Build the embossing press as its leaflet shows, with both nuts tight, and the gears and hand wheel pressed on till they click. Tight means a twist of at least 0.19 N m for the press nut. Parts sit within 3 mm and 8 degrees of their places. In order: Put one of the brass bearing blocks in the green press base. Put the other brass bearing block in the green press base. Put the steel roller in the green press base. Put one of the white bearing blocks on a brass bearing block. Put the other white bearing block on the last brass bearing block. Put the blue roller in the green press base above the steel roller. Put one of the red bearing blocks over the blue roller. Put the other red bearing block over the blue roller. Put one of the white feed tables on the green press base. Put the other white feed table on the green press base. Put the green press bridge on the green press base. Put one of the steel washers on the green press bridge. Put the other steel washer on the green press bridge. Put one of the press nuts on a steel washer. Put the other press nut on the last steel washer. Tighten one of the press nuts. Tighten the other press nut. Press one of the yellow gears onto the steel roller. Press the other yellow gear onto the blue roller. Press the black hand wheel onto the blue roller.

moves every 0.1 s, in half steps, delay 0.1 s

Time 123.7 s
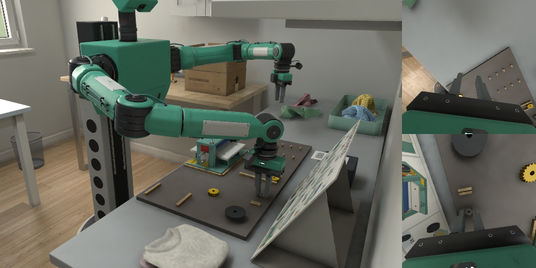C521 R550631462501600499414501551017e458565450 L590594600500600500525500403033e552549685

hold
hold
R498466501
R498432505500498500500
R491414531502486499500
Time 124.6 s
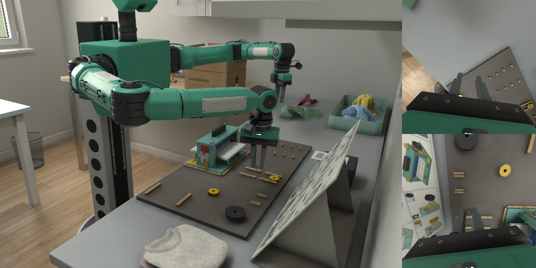C521 R546610481501600499403501523017e458555449 L590594600500600500525500403033e552549685

R466454635503434501500
R463460634503434501500
R463464634503434501500
R462468636501434502500
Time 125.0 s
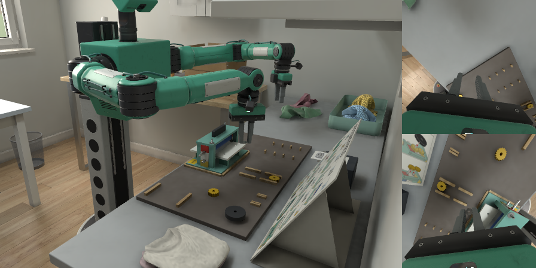C521 R539603505501600500402501482017e461552452 L590594600500600500525500403033e552549685

R464470640501434502500
R464476640500432500500
R463482634502434499500
R462492627503436501500
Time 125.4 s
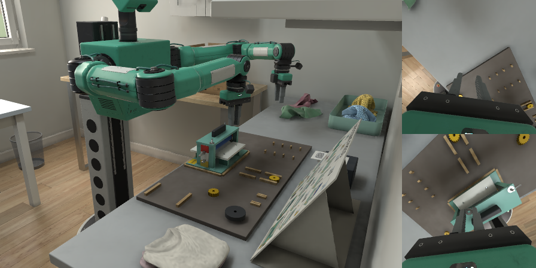C521 R532598533500600499422500438017e471549461 L590594600500600500525500403033e552549684

R467504616501442502500
R478520579500462500500
R487530540502480499500
R493522513
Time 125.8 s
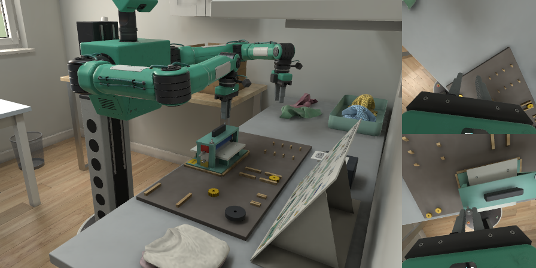C521 R527600554500600499447499415017e481550473 L590594601500600500525500403033e552549684

hold
hold
hold
hold
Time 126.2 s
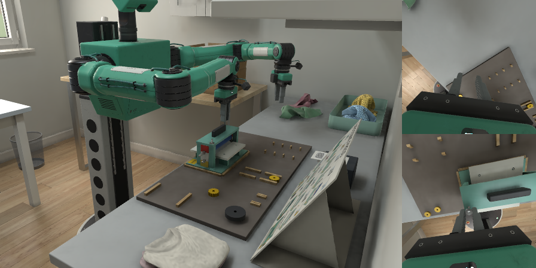C521 R527602555500600500449500414017e482552474 L590594600500600500525500403033e552549684

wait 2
R499500498
R499504498499500498500
R498508496
R496508497499500498500
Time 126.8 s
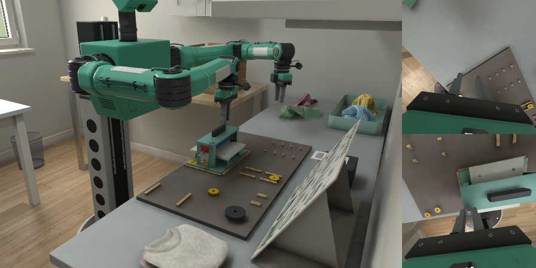C521 R527603555500600500449500414017e482552474 L590594600500600500525500403033e552549684

R497508499e500498500
R498510501
R497510499
R497512499
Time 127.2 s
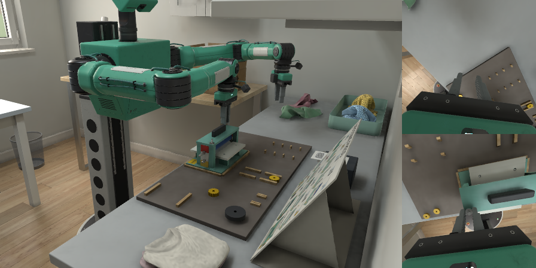C521 R527605554501600500449500414017e482552473 L590594600500600500525500403033e552549684

R497510499
R497510499
R497510499
R497508499
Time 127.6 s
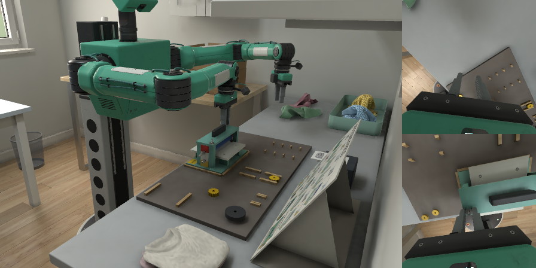C521 R527608554501600500449500414017e482553473 L590594600500600500525500403033e552549684

R497498499
hold
hold
hold
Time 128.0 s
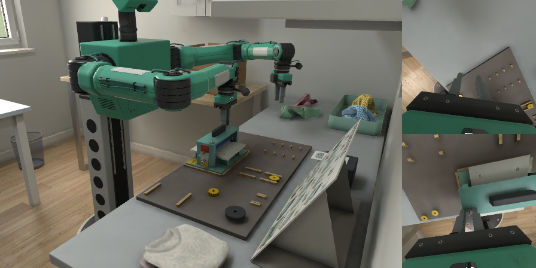C521 R527608554501600500449500414017e482553473 L590594600500600500525500403033e552549684

hold
hold
R497498499500500500510
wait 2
R498498501
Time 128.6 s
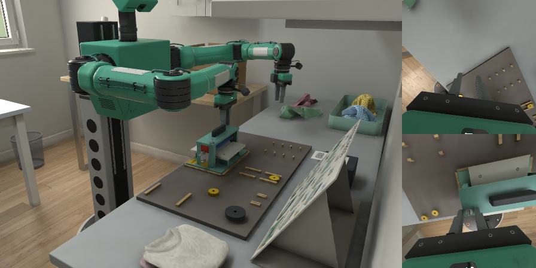C521 R527608554501600500449500414027e482553473 L590594600500600500525500403033e552549684

hold
hold
R497494499
R497468499
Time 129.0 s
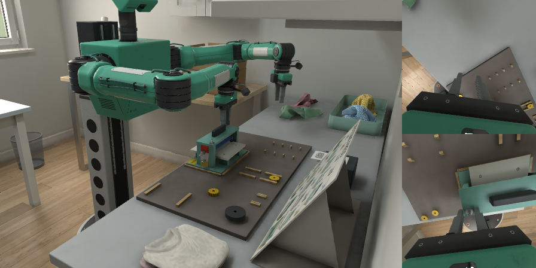C521 R527608554501600500449500414027e482553473 L590594600500600500525500403033e552549684

R500442504499498498500
R508450534499492498500
R519482567500486500516
R529522595501480502500
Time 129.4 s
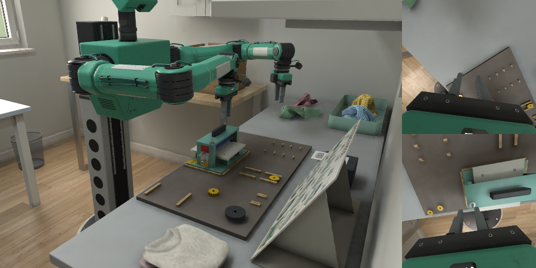C521 R528599559501600500452500412027e483549476 L590594600500600500525500403033e552549684

R533552607501478502500
R531574608500478500500
R528582598500478500500
R521584575502482499500
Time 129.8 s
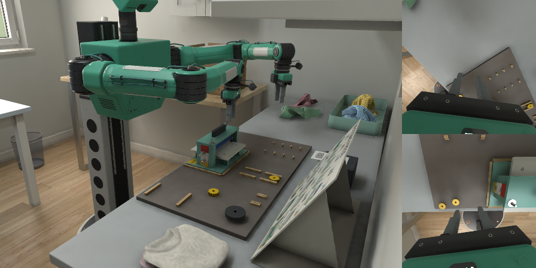C521 R535611580500600499466499406043e493554495 L590594600500600500525500403033e552549684

R514580549502488499500
R507568521
R500552509
R497526499
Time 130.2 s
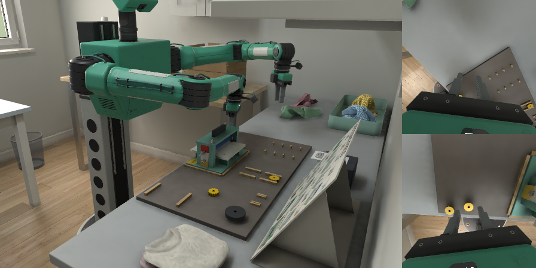C521 R538626589499600500473499404043e496563507 L590594600500600500525500403033e552549684

hold
hold
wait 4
R499500498499500498500
R502502499
